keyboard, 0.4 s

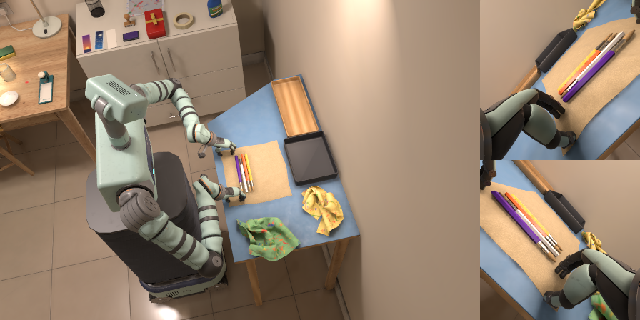R -163 1604 797, 2 100 1, 98 -3 19, 35, tips 13 15 104, 18 63 106, 4 63 106. L -200 1604 1020, 2 100 1, -98 2 -19, 35, tips 12 -15 104, 17 -63 106, 3 -63 106. Base. Camera 1616, -7 85 52, 100 9 0

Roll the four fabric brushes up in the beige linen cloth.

R> x12 thumb 0 5 0 index 0 -7 -1 middle 0 -8 -1 L> x15 thumb 0 -8 1 index 0 10 0 middle 0 9 0
